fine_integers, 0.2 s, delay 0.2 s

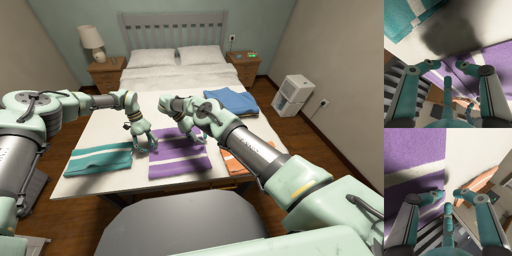R 521 -117 870, -37 -60 -71, -36 -61 71, 24, tips 0 -20 147, 18 10 146, -18 10 146. L 516 133 865, -39 -21 -90, 92 0 -40, 34, tips 0 25 146, 21 -12 146, -22 -13 147. Base. Head -8 48. Camera 106 -10 1432, 66 -9 -75, -14 -99 0
52143,-11702,86991,22867,-6352,-2694,2442,0,-1987,14654,1765,995,14633,-1771,1031,14649,51558,13338,86452,-20329,-21160,6519,3427,0,2526,14642,2145,-1230,14649,-2184,-1301,14665,0,0,0,-1406,8363

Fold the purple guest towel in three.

52646,-11631,87099,22865,-6339,-2652,2397,0,-1969,14648,1779,988,14673,-1760,1025,14653,51992,13347,86453,-20329,-21170,6481,3401,0,2537,14633,2184,-1244,14649,-2244,-1306,14678,0,9,2,-1419,8360
